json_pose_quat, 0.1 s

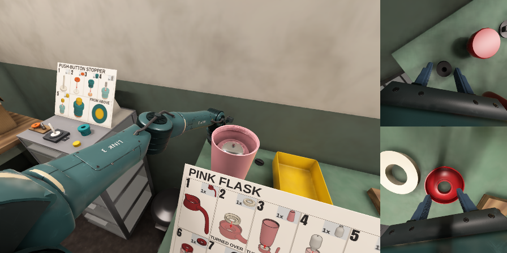R 448 -460 77, 0 -1 -100, 84 53 0, 62. L 666 127 21, 20 -16 -97, -65 -76 -1, 52. Base. Head 24 36. Camera 109 35 561, 74 33 -59, 40 -91 0
{"right": {"position": [0.448, -0.460, 0.077], "rotation": [0.002, 0.482, 0.876, -0.003], "gripper": 0.062}, "left": {"position": [0.666, 0.127, 0.021], "rotation": [0.040, 0.930, -0.343, 0.122], "gripper": 0.052}, "base": [0.000, 0.000, 0.000], "head": [0.416, 0.636]}

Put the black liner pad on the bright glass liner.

{"right": {"position": [0.448, -0.459, 0.077]}, "left": {"position": [0.667, 0.127, 0.021], "gripper": 0.030}}
